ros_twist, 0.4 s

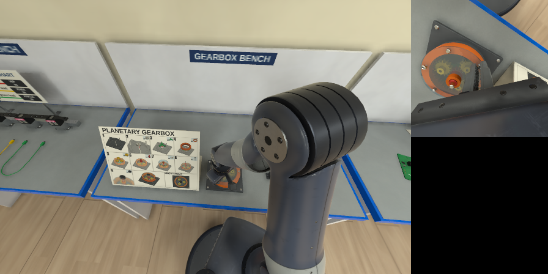R 271 273 78, 1 0 -100, -95 33 -1, 7. Base. Camera 6 191 751, 53 30 -80, 49 -87 0

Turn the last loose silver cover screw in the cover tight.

twist: {linear: {x: 0.003, y: -0.001, z: 0.000}, angular: {x: 0.02, y: 0.02, z: -2.02}}
gripper: {position: 0.000}
cmd_vel: {linear: {x: 0.000, y: 0.000}, angular: {z: 0.000}}
